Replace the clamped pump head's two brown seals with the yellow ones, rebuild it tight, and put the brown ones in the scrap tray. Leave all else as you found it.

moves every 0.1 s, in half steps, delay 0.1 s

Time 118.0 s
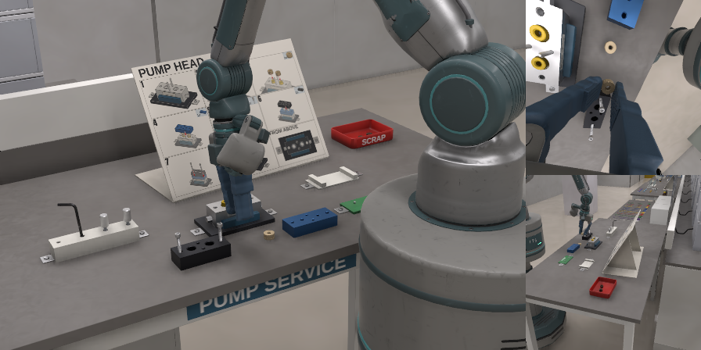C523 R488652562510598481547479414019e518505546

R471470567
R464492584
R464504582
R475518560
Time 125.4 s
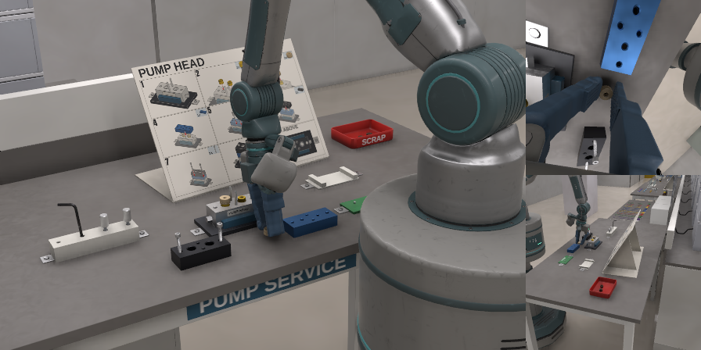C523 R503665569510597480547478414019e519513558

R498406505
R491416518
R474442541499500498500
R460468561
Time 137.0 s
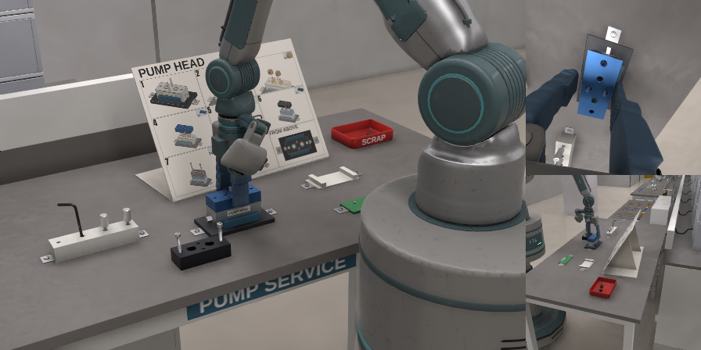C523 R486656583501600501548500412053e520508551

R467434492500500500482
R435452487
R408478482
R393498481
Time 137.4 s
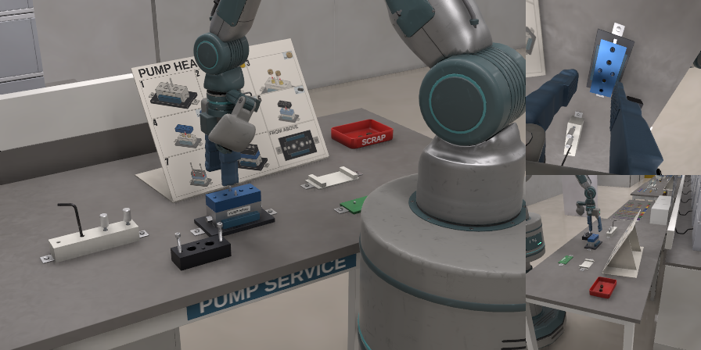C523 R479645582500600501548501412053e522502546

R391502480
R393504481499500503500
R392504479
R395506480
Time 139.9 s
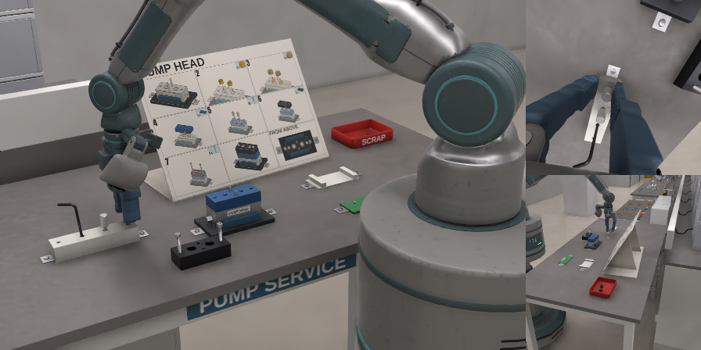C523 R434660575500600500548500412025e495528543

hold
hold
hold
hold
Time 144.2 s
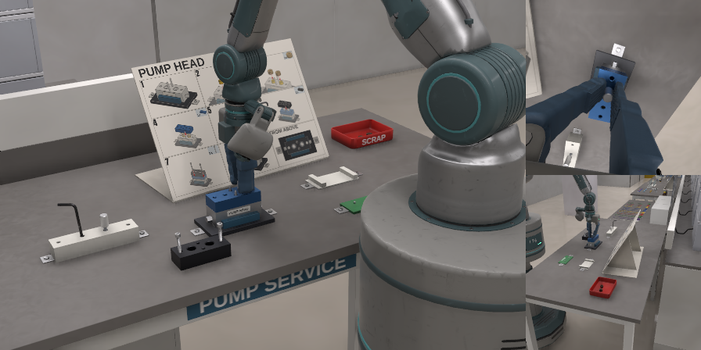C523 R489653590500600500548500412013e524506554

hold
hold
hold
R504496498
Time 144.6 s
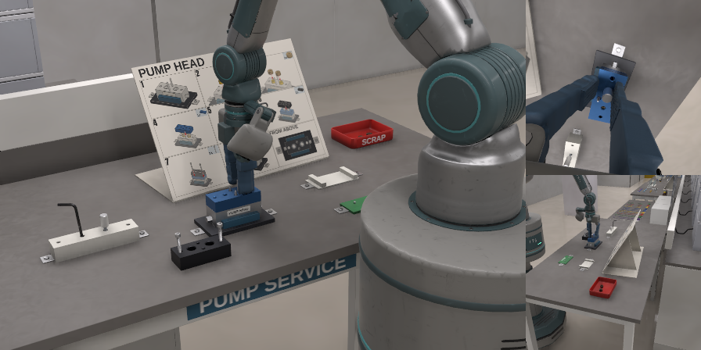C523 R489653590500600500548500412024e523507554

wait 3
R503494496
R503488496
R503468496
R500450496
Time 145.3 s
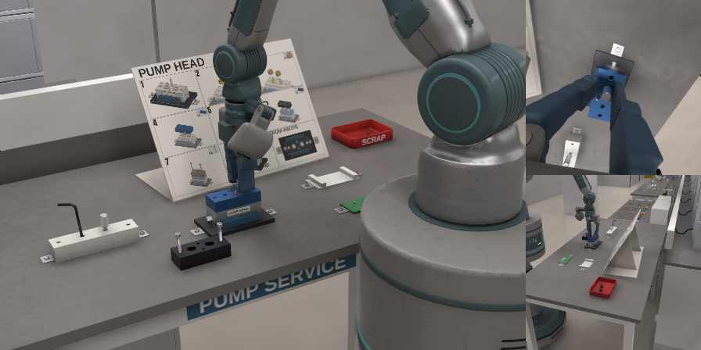C523 R489652589500600500548500412024e524506553

R483438493
R460440484500500500511
R429456476
R407476469
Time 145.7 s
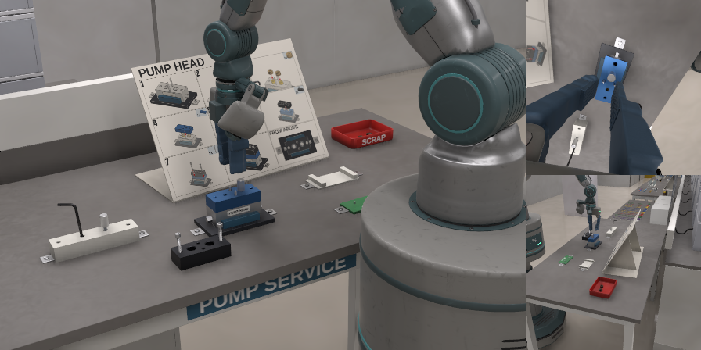C523 R484641587500600500548500412032e527501548

R397492466
R394494465
R393494463
R393494463
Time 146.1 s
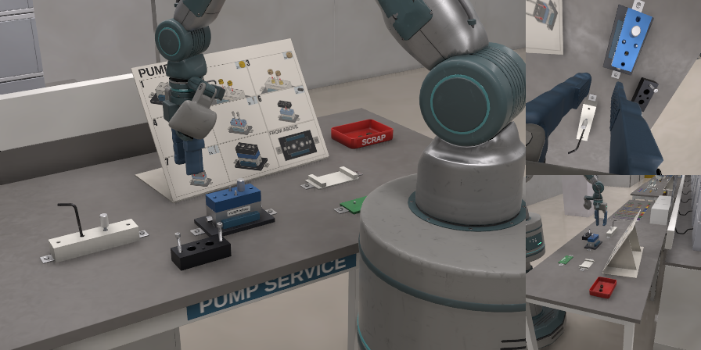C523 R462639581501600500548500412035e518504543

R394494465
R394494465
R394496465
R398502465
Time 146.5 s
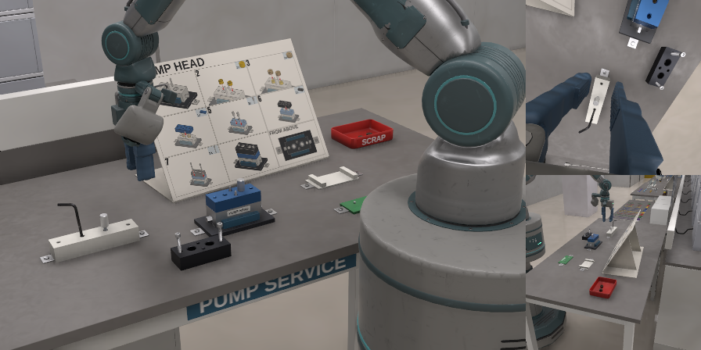C523 R440638574501600500548500412035e507512539

R412524469
R432546477
R460556487
R484550495
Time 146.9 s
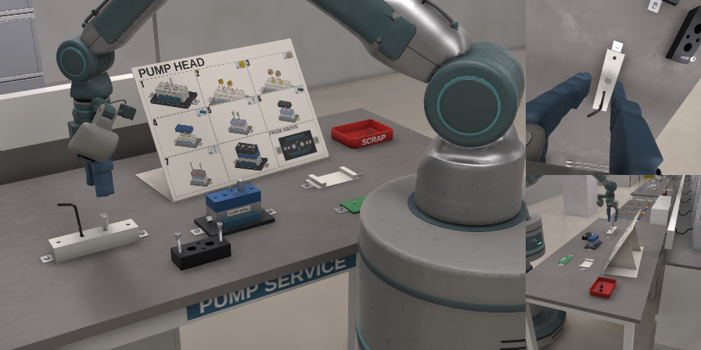C523 R423645569501600500548500412035e496523537

R499530498
hold
R504498498
hold
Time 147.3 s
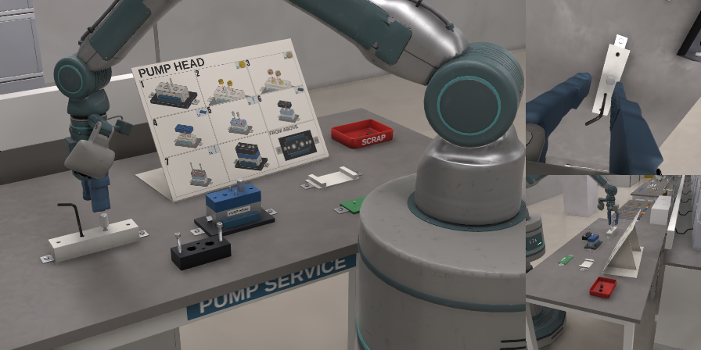C523 R422650568500600500548500412035e492528537

hold
R504510495501500502489
R506524495
R506536495
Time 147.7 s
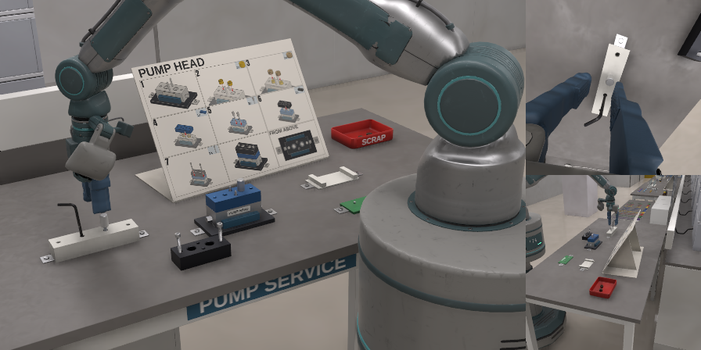C523 R422652568500600500548500412031e492528537

R502538499
R501530502
R500516504
R501504502
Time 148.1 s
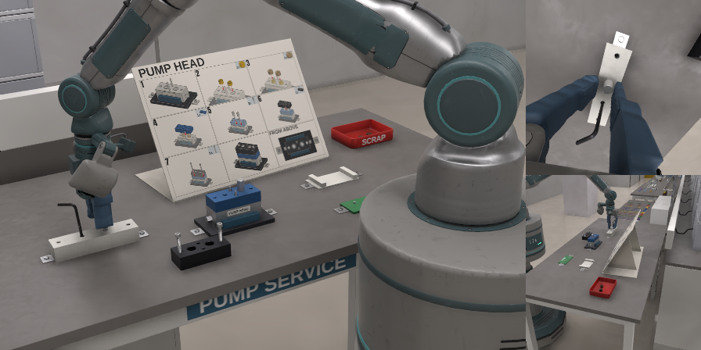C523 R422659568500600500548500412024e490532538

hold
hold
R502496499500500500483
hold
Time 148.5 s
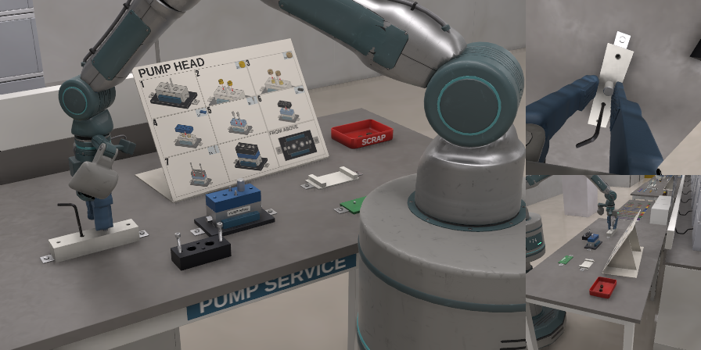C523 R422660568500600500548500412024e490533538

hold
hold
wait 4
R504474498
R504450498
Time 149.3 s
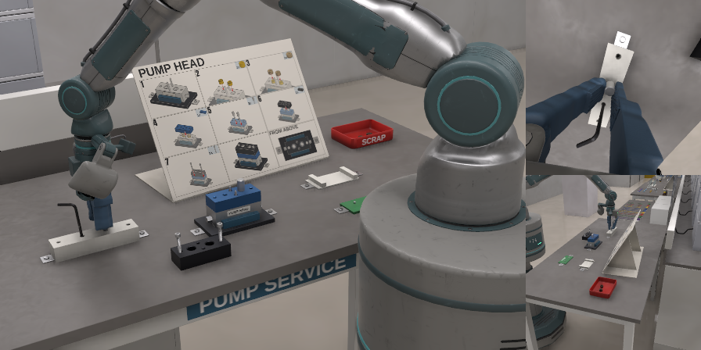C523 R422660568500600500548500412013e490533539

R504422498
R504408500
R507392501
R520390503
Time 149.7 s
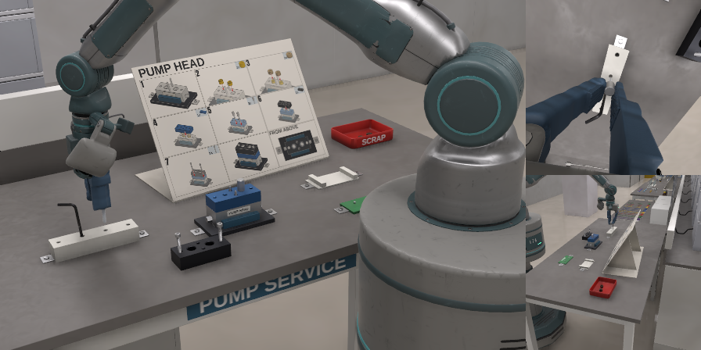C523 R422647568499600500548501412013e494525537

R548412511
R578444520
R601476526
R612494530
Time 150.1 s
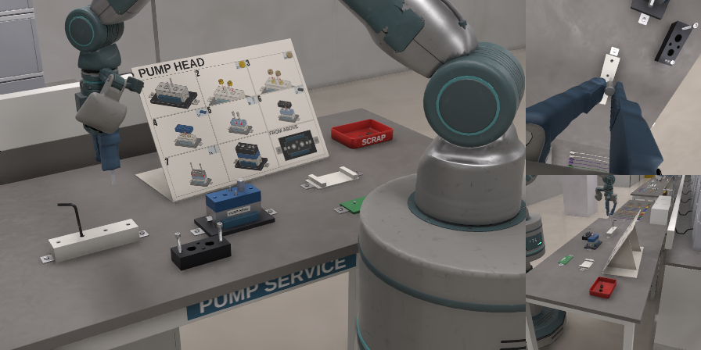C523 R431630570499600500548501412013e504513536

R618504532
R618504532
R618504532
R615506531
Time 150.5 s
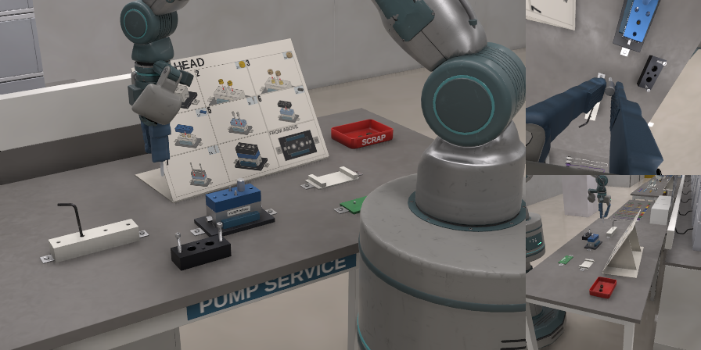C523 R453630577499600500548501412013e516503538

R610520529
R596536525
R565548516
R531550509
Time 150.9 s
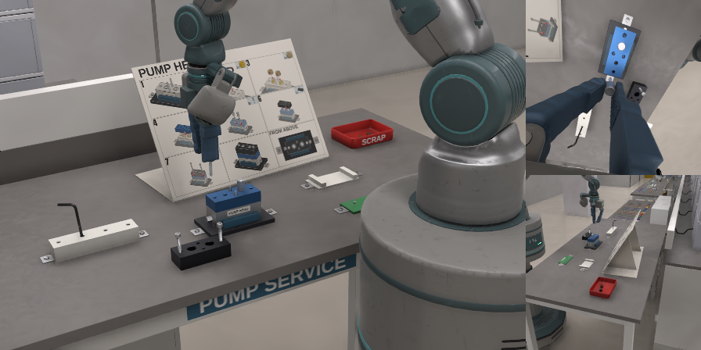C523 R475634583499600500548500412013e525498542

R510532502
hold
R504496498
hold
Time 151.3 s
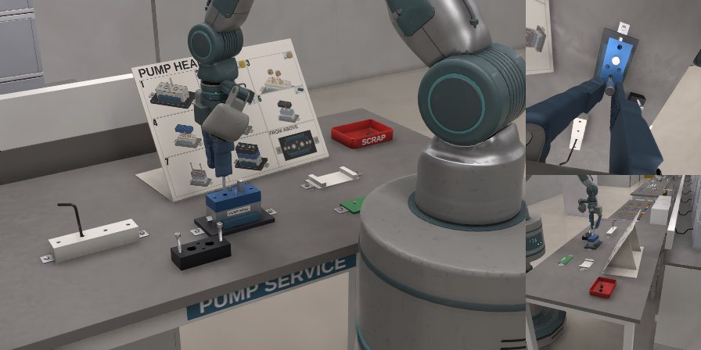C523 R479641584500600500548500412013e524501545

R502498499
R502502499
R502510499
R503514501
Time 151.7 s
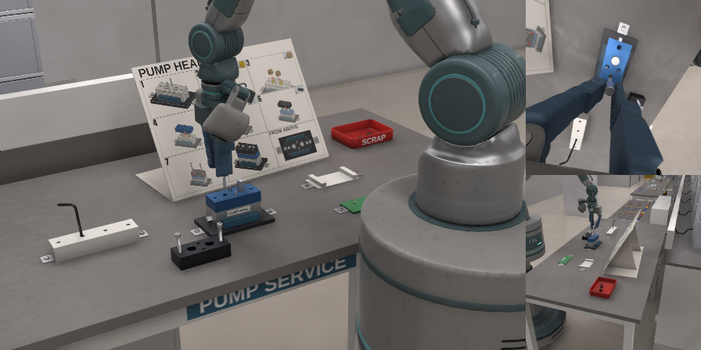C523 R479642584500600500548500412013e524501545

R503516501
R504518498
R503524496
R502526499
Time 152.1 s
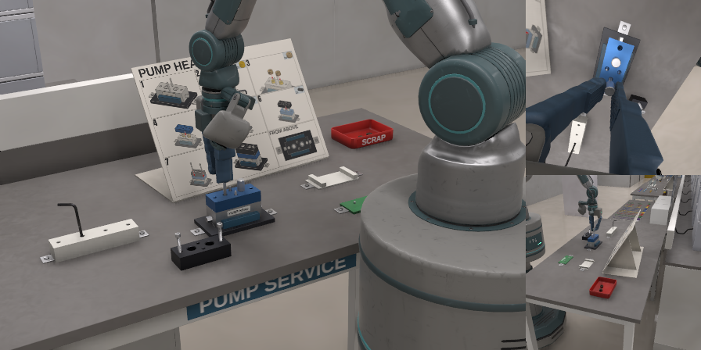C523 R479645584500600500548500412013e522503547

R502528499
R502524499
R502518499
R502510499
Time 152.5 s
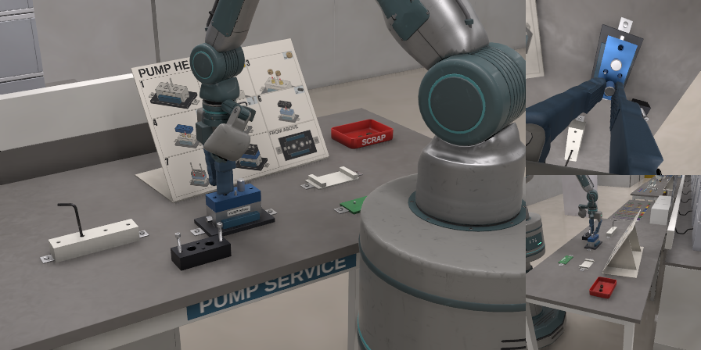C523 R479651584500600500548500412013e519507549

hold
hold
R504500498500500500511
hold
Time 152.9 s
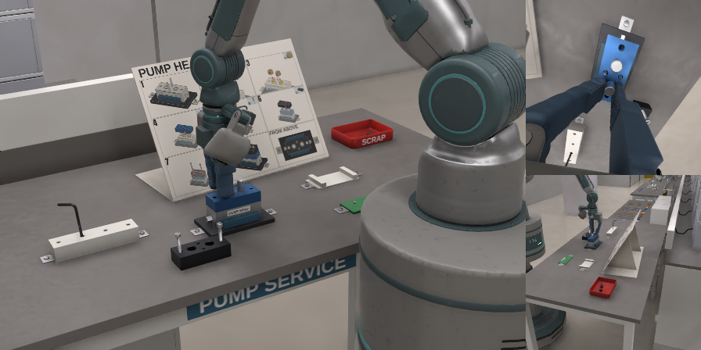C523 R479653584500600500548500412013e518507550

hold
hold
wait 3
R503494496
R503488496
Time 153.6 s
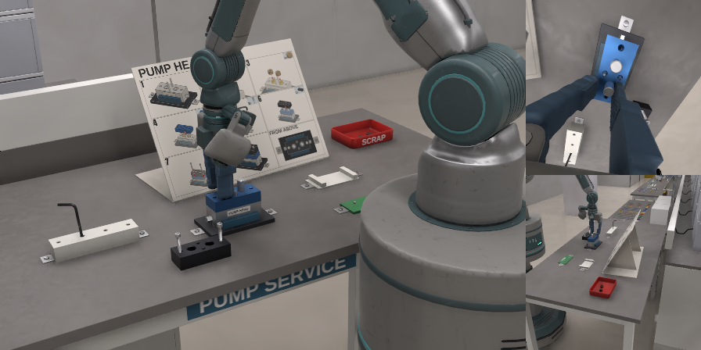C523 R479653584500600500548500412024e518508550

R504470495
R503452494
R500444482
R495448464500500500535
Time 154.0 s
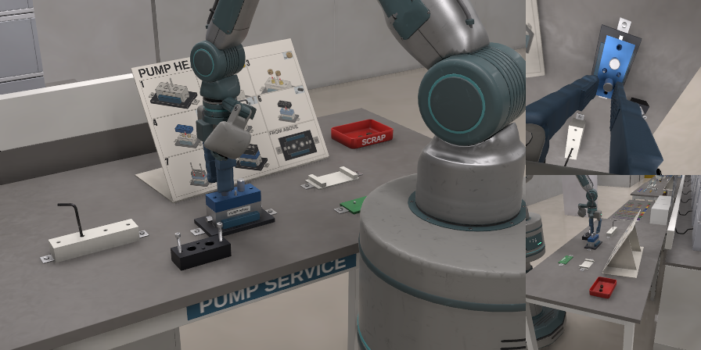C523 R479648583500600500548500412024e521504548

R488470434
R484492409
R482508395
R481514393
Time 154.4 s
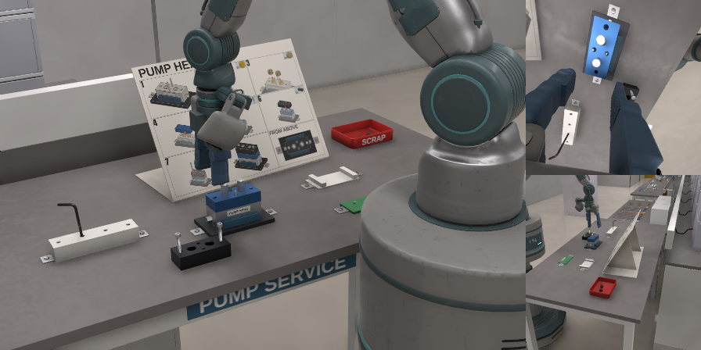C523 R477642572500600501548501412059e522499539

R482528399
R485540411
R492548441
R498546470
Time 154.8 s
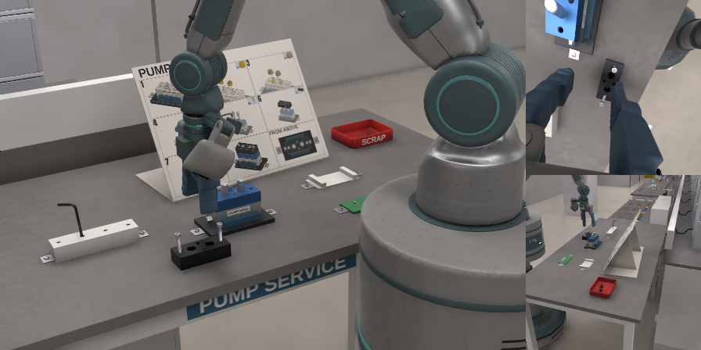C523 R473647552500600501548501412059e516500530

R503528492
hold
R502498499
hold
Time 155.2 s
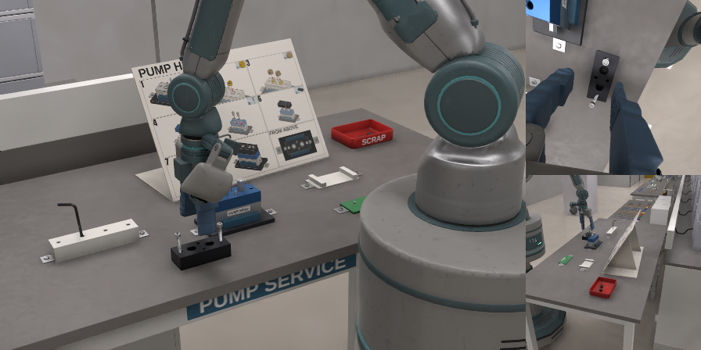C523 R472654548500600500548500412059e511503530

hold
hold
R501510497500500500494
R501526497
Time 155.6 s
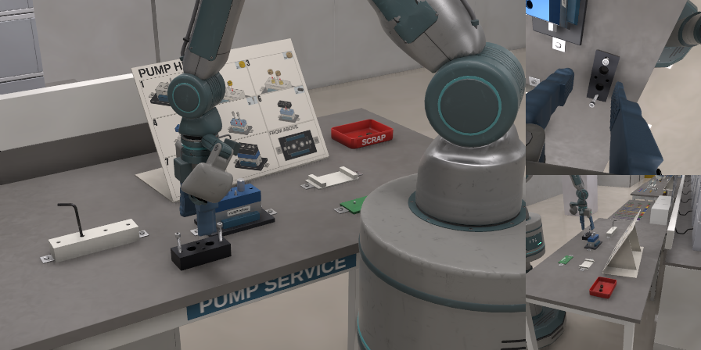C523 R472654548500600500548500412059e511504530

R500540496500502500500
R500542496
R501546497
R500546500
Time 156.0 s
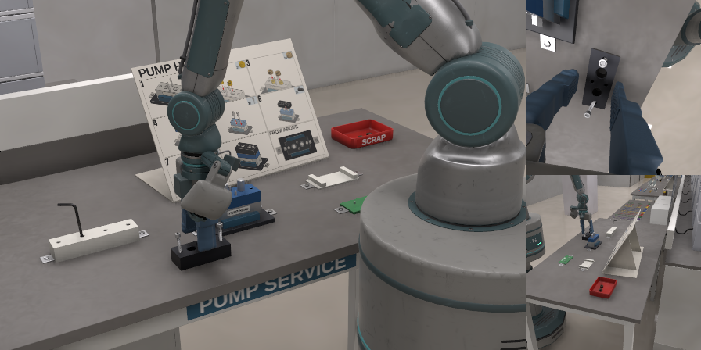C523 R472662548500600500547500412053e506509532

R499534503
R499516503
R501504502
hold
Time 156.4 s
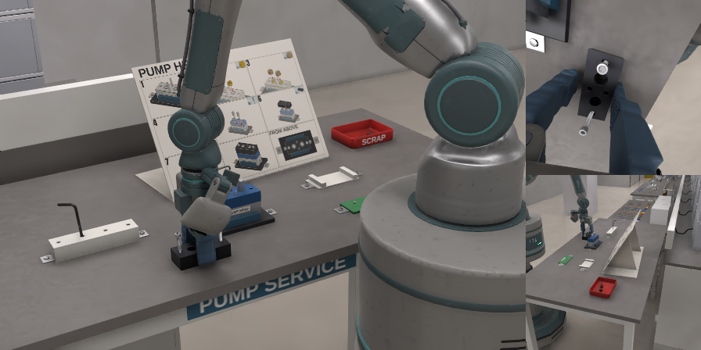C523 R471669548500600500547500412053e502514534

hold
R502496499500500500479
hold
hold
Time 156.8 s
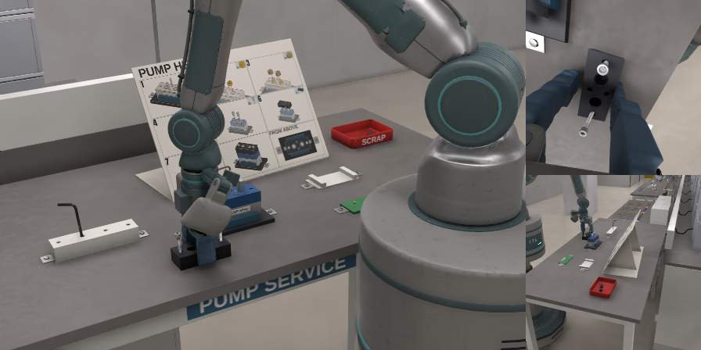C523 R471669548500600500547500412045e502514534

hold
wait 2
R504474498
R504448498
R502414499
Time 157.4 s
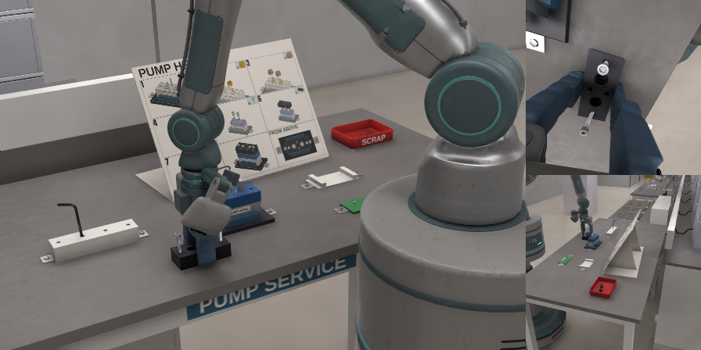C523 R471668548500600500547500412043e502514534

R502396499
R502384499
R505386504
R511398521
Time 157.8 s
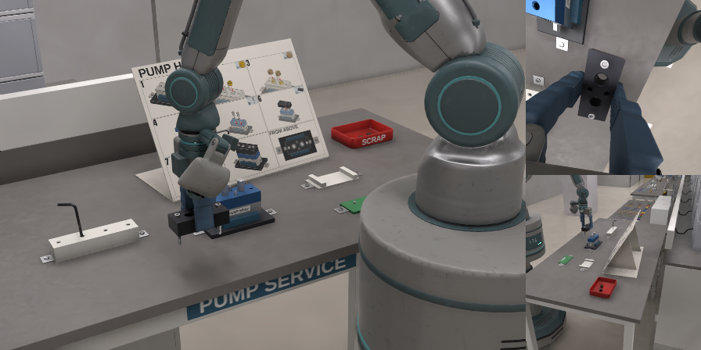C523 R471649548500600500547500412043e514501529

R520416544
R532446571500498500500
R539474593
R544492603
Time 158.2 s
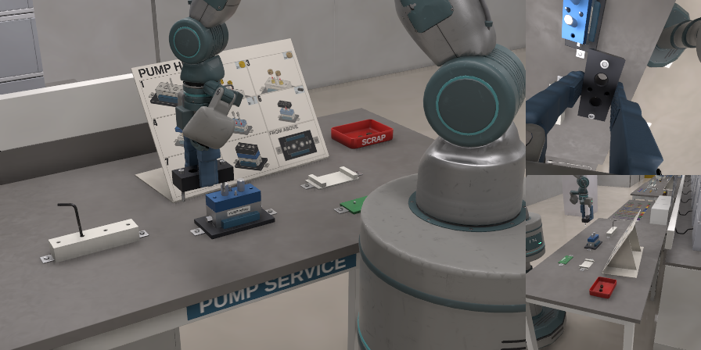C523 R474632556500600500547500412043e527492528

R544502603
R541518593
R534536579
R524548551
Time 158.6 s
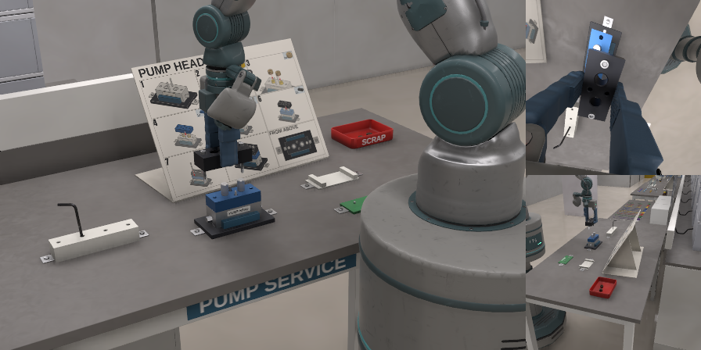C523 R483633577500600499548499412043e530494539

R510548524
R505530504
hold
hold
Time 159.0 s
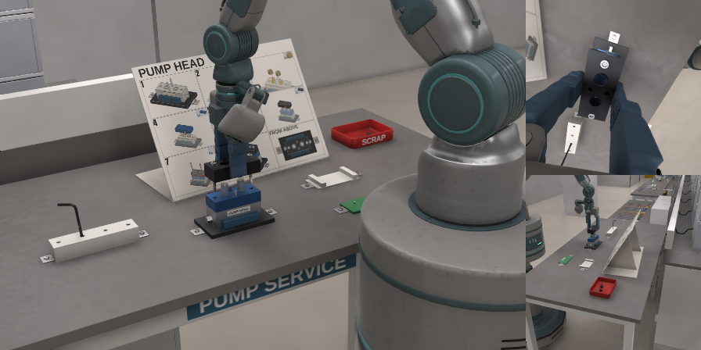C523 R485643584500600500548499412043e526500546

hold
hold
R502502499499500503500
R502508499
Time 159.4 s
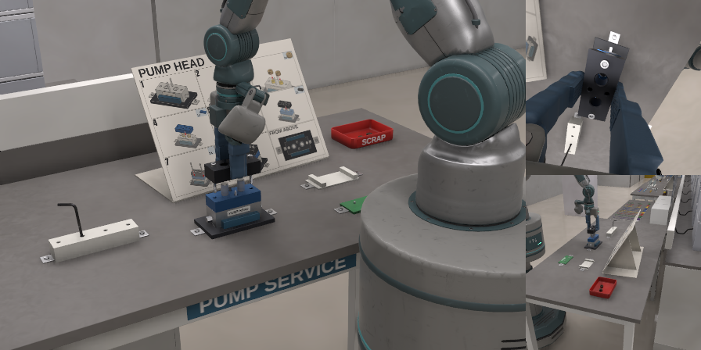C523 R486643584500600500548500412043e526500546

R502512499
R502514499
R502524499
R502534499
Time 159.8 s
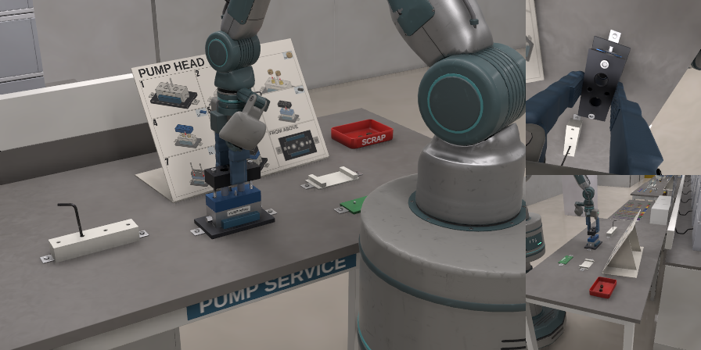C523 R485646584499600499548500412043e525501548

R504534498
R502520499501502502500
R504508498
hold
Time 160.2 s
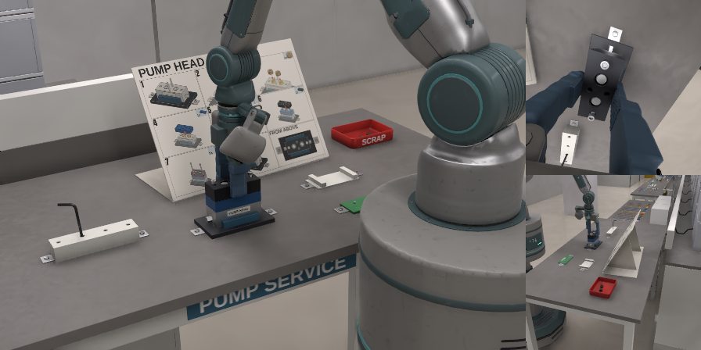C523 R485652584499600499547500412044e522505550

hold
R504502500500500500510
hold
hold
hold
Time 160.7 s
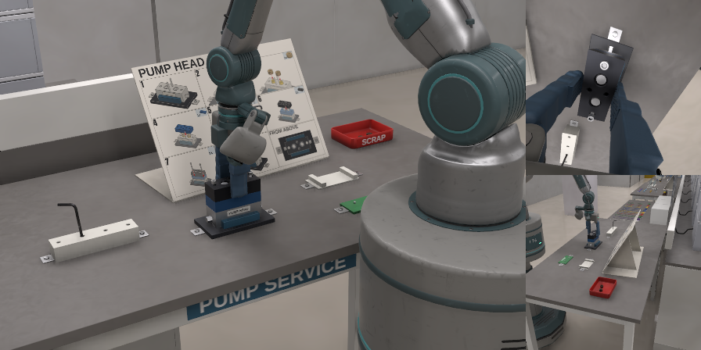C523 R485653584499600499547500412053e522505551

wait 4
R503494496
R504488495
R504472495
R504454498
